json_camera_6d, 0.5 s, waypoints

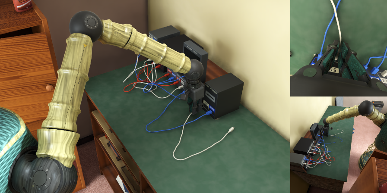R 234 56 1521, 14 73 67, -49 -53 69, 10. Base. Camera 1862, -3 -78 -62
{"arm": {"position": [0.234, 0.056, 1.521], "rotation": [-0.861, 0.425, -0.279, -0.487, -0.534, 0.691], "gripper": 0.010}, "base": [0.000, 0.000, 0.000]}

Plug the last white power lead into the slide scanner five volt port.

{"arm": {"position": [0.244, 0.052, 1.525], "rotation": [-0.861, 0.425, -0.278, -0.487, -0.534, 0.691], "gripper": 0.005}, "base": [0.000, 0.000, 0.000]}
